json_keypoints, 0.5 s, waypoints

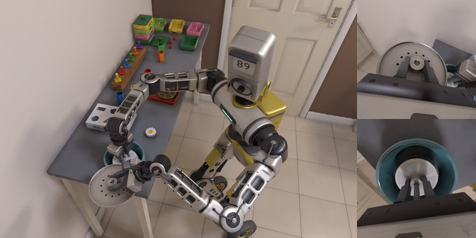R 547 -109 68, 0 0 -100, -81 -58 0, 29. L 625 63 181, 77 -36 -53, -42 -91 0, 35. Base. Camera 613 613 1044, -28 -62 -73, -91 42 0
{"right": {"points": [546.9, -109.2, 187.9, 566.7, -94.8, 67.9, 527.1, -123.3, 67.9]}, "left": {"points": [532.3, 106.3, 244.1, 613.1, 38.2, 180.8, 636.3, 88.3, 180.6]}, "base": [0.0, 0.0, 0.000]}

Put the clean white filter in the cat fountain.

{"right": {"points": [546.8, -109.5, 196.7, 584.4, -82.2, 76.8, 509.5, -136.3, 76.6]}, "left": {"points": [532.1, 106.3, 244.3, 615.0, 42.7, 181.1, 634.0, 83.8, 180.9]}, "base": [-0.1, 0.0, 0.000]}
